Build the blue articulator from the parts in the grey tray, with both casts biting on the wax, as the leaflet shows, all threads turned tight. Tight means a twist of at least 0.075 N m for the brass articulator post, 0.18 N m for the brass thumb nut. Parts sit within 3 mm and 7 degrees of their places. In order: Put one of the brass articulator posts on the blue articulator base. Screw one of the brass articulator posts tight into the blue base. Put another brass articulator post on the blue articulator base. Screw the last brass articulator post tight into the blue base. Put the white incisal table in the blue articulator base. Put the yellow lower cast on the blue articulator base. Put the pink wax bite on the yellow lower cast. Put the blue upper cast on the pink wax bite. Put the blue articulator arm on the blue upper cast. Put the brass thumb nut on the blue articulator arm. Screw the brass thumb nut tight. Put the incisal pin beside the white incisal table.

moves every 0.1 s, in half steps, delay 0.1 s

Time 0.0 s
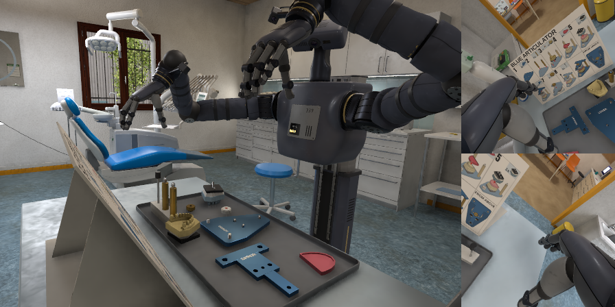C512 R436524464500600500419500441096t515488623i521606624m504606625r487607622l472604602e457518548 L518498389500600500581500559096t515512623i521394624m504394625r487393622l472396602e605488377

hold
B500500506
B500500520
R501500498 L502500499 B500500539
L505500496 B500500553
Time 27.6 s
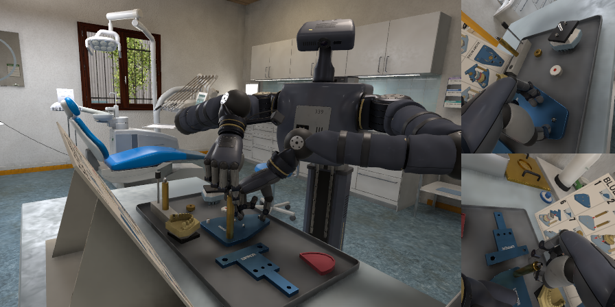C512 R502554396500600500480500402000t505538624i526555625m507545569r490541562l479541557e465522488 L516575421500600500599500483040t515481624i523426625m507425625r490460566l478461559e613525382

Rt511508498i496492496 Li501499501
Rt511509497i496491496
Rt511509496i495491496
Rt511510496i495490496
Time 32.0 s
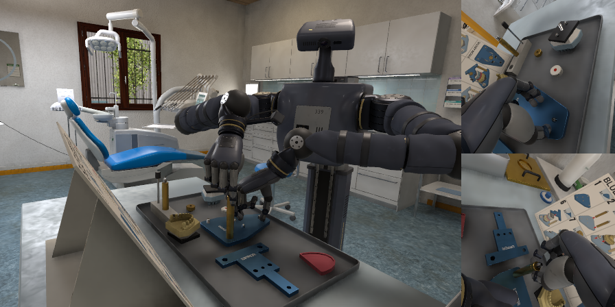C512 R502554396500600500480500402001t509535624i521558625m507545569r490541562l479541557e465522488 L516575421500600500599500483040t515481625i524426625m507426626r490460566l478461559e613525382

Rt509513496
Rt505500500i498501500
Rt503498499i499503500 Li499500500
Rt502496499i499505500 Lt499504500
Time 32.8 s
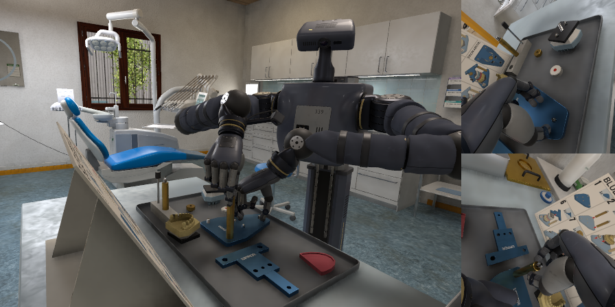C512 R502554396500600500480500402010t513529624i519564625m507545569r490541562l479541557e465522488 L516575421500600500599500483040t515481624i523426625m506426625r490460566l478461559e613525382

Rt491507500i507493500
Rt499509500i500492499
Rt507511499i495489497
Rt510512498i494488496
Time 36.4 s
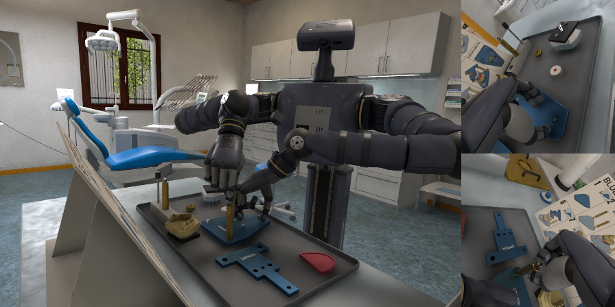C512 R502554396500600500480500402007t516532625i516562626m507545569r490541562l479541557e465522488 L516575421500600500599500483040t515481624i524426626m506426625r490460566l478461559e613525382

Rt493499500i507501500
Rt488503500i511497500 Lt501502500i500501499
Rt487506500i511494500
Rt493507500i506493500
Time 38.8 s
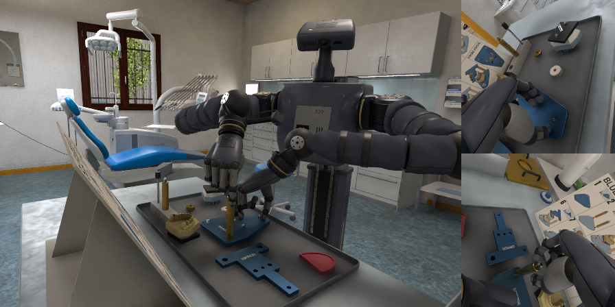C512 R502554396500600500480500402008t506531624i524563625m507545569r490541562l479541557e465522488 L516575421499600500599501483040t515480624i523426626m506426626r490460566l478461559e613525382

Rt506511499i496489498 Lm501499500
Rt510512498i494488496
Rt511507499i495492497 Lt501502501
hold
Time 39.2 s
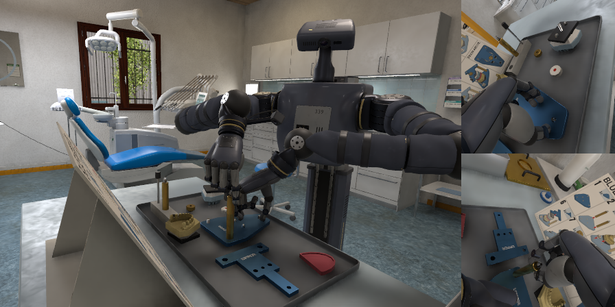C512 R502554396500600500480500402000t505539624i526555625m507545569r490541562l479541557e465522488 L516575421500600500599500483040t515480624i523425626m506425625r490460566l478461559e613525382

Ri496492497
Rt511508497i496492496
Ri495491496
Rt511510496i495490496 Lt501503501
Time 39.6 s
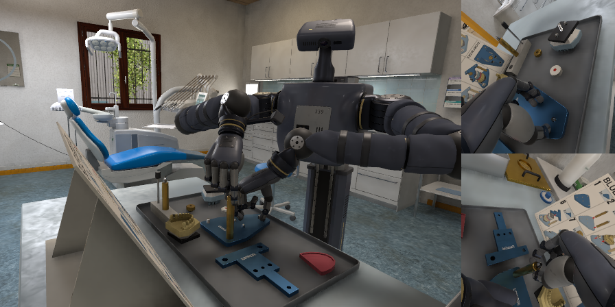C512 R502554396500600500480500402000t508536624i523557625m507545569r490541562l479541557e465522488 L516575421500600500599500483040t515480625i524425626m507425625r490460566l478461559e613525382

hold
Rt509512496i497489496 Lt501503500
Rt509513496
Rt504500500i498501500
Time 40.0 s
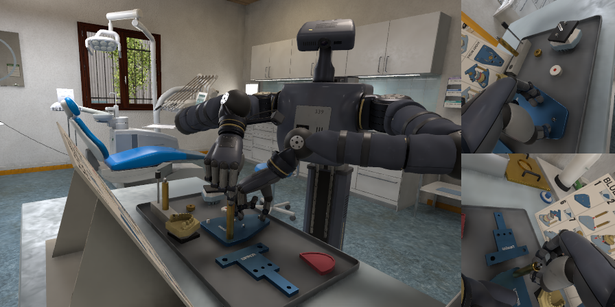C512 R502554396500600500480500402004t513533624i517560626m507545569r490541562l479541557e465522488 L516575421500600500599500483040t515480624i524425625m507426625r490460566l478461559e613525382

Rt503497500i499504500 Lt501503501
Rt501496499i499505499 Lt501503501
Rt498497499i503503499 Lm499499501
Rt492500500i508500500
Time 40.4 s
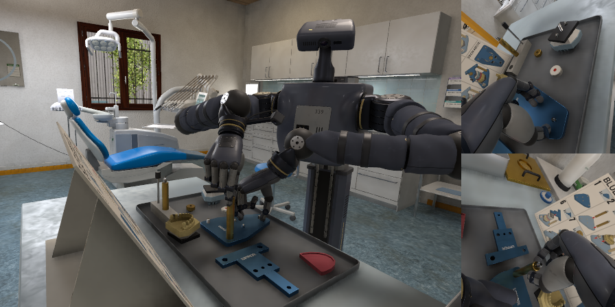C512 R502554396500600500480500402008t516531624i515563625m507545569r490541562l479541557e465522488 L516575421500600500599500483040t515480624i524425625m507426625r490460566l478461559e613525382

Rt488504500i512496500 Li501500500
Rt488506500i511494500 Lm500499500
Rt495507500i505493500
Rt503510499i498491498
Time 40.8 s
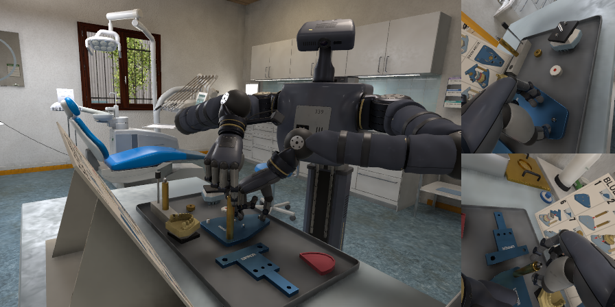C512 R502554396500600500480500402004t503534624i528560625m507545569r490541562l479541557e465522488 L516575421500600500599500483040t515480624i524426625m506426625r490460566l478461559e613525382

Rt509512498i494488497
Rt511508499i494491497
Li499500499
Rt510507498
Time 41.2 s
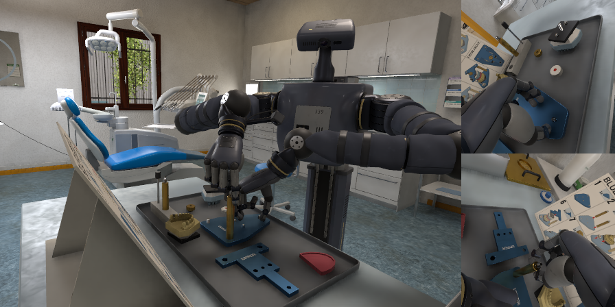C512 R502554396500600500480500402000t506538624i525556625m507545569r490541562l479541557e465522488 L516575421500600500599500483040t515480624i524426625m506425625r490460566l478461559e613525382

Rt510508498i496492497 Li499500500
Rt511509497i496491496
Rt511510496i495491496 Li500500501m500500501
Rt511511496
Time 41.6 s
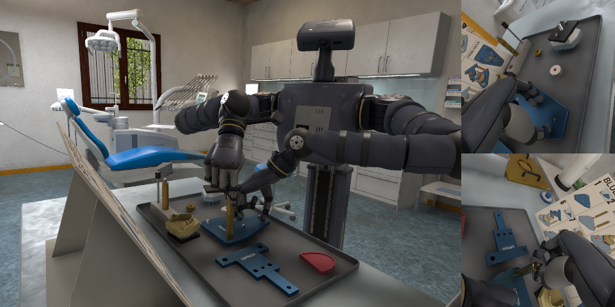C512 R502554396500600500480500402000t508536624i523558626m507545569r490541562l479541557e465522488 L516575421500600500599500483040t515480624i523425625m506425625r490460566l478461559e613525382

Ri496489496 Lt500503500
Rt509513496 Lt500503500
Rt504500500i498501500
Rt502498499i500503500
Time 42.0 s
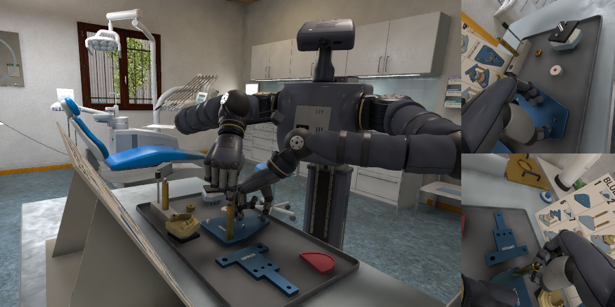C512 R502554396500600500480500402004t516533625i515560626m507545569r490541562l479541557e465522488 L516575421499600500599501483040t515481624i523426625m506426625r490460566l478461559e613525382

Rt501496499i500505500 Li501499500
Rt499497499i501503499
Rt493498500i505501500 Lt500502501
Rt488502500i510498500
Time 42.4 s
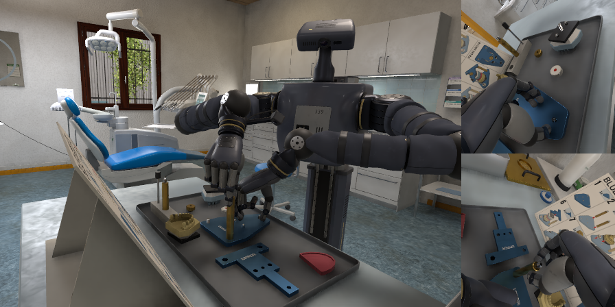C512 R502554396500600500480500402010t516530624i516564625m507545569r490541562l479541557e465522488 L516575421499600500599501483040t515481624i524426625m506426625r490460566l478461559e613525382

Rt487506500i511495500
Rt493507500i508494500 Lm501499500
Rt500509500i501492499
Rt508511499i496489497
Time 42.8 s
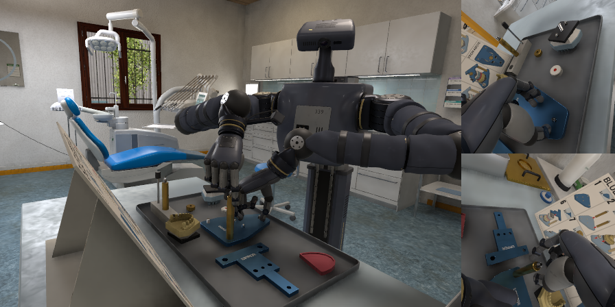C512 R502554396500600500480500402003t503534624i528560625m507545569r490541562l479541557e465522488 L516575421500600500599500483040t515481624i524426625m506426625r490460566l478461559e613525382

Rt510512498i494487496
Rt510507499i495492498 Li499500500
Rt510507498i495492497
Rt511507498 Lt499502501m500499501
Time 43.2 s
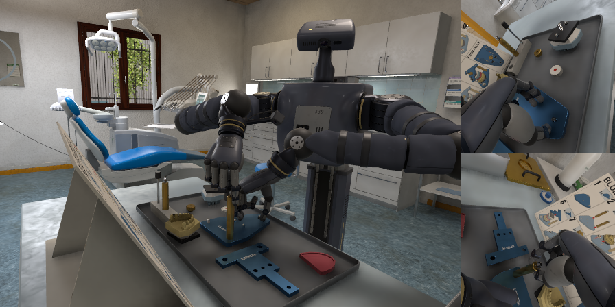C512 R502554396500600500480500402000t506538624i525556626m507545569r490541562l479541557e465522488 L516575421500600500599500483040t515480624i524425625m507425625r490460566l478461559e613525382

Rt511509497i496491496 Lm499499501
Ri496491496
Rt510511496i496490496
Ri496489495
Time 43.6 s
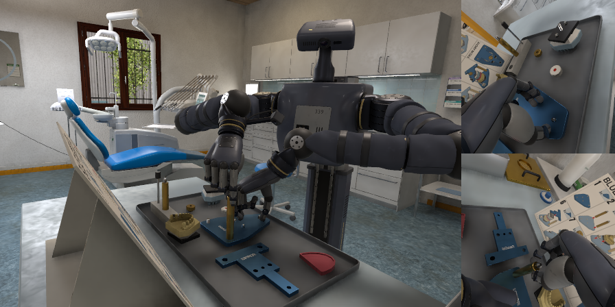C512 R502554396500600500480500402002t510535624i521559626m507545569r490541562l479541557e465522488 L516575421500600500599500483040t515480625i523425625m506425625r490460566l478461559e613525382

Rt509512495
Rt508513495
Rt503511496i500490496
Rt502503499i500498499 Lt500503500
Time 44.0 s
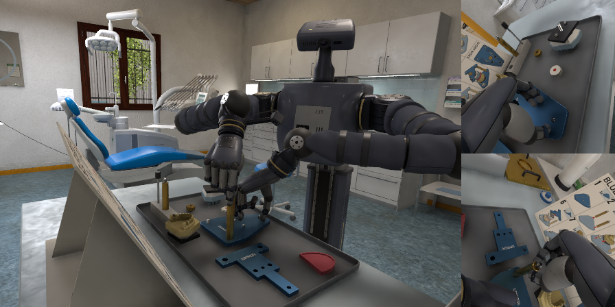C512 R502554396500600500480500402004t515534624i516560625m507545569r490541562l479541557e465522488 L516575421500600500599500483040t515480625i523425625m506426625r490460566l478461559e613525382

Rt501496500i499504500
Rt502495500i500505500
Rt501496500 Li501500500
Lt501502500
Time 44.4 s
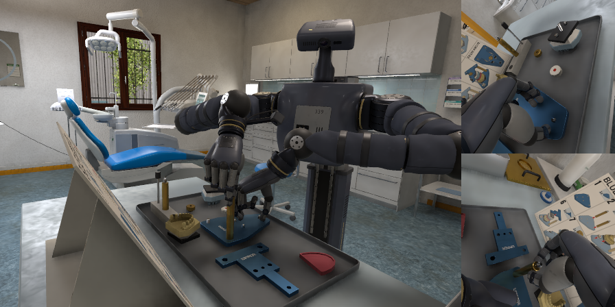C512 R502554396500600500480500402008t516531624i515563625m507545569r490541562l479541557e465522488 L516575421500600500599500483040t515481624i523426625m506426625r490460566l478461559e613525382

Rt499500500
Rt500501500 Lt501502501
Rt499500500m500500502r500500501 Lm500499501
Rm500499504r500499503l500500502
hold
Rt499504500i500496500m499499503r500500503l500498503
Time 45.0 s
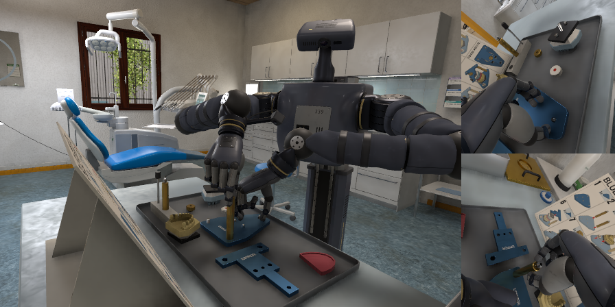C512 R502554396500600500480500402011t516529624i516566625m507544573r490540565l479540558e465522488 L516575421500600500599500483040t515481624i524426625m506426625r490460566l478461559e613525382

hold
Rl500499501
Rt500503500i500496500
Rt500499500i500496500
Rt500501500i500499500
Rt501506498i501495498m500500499r500500498l501500499 Li499500500
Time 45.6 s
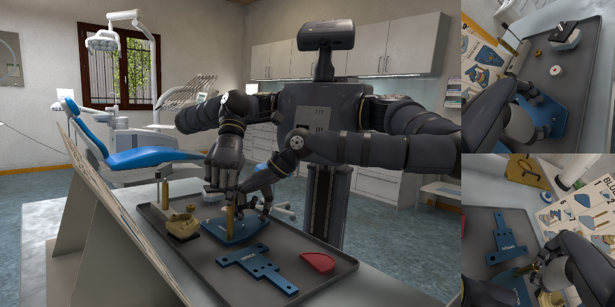C512 R502554396500600500480500402004t515533624i516561625m506543574r490541565l479539559e465522488 L516575421500600500599500483040t515481624i524426625m506426625r490460566l478461559e613525382

Rt501511497i501491497m500500497r500500497l501500497
Rt501511497i501490497
Rt501511497m500500497r500500497l501500497
Ri502490497m500500497r500500497l501500497
Rm500500497
Rm500500497r500500497l500500498 Li501500500
Rm500500497l500500498
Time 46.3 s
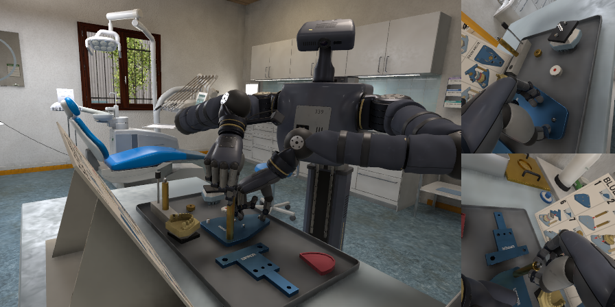C512 R502554396500600500480500402003t515534624i516560625m506544569r490540561l479539555e465522488 L516575421500600500599500483040t515481624i523426625m506426625r490460566l478461559e613525382

hold
Rm500500497r500501497l500501498 Lt501502500
hold
Rm500500497 Li499500500
Lt502501501
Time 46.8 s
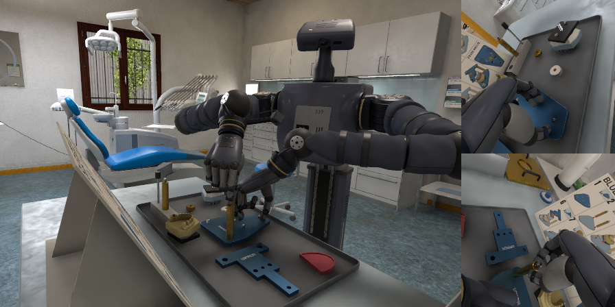C512 R502554396500600500480500402004t515534624i516560625m506544565r490541557l479540552e465522488 L516575421499600500599500483040t515481624i524426625m506426625r490460566l478461559e613525382

Rm500501498r499501499l500501499
hold
hold
Rr500502499l500501500 Lm500499500
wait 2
Rt501509497i501491497m500500501r500499501
Rt500498500i500502500m500500502r500499502l500499501
Rt499495500i501505500m500500503r500499503l500499502
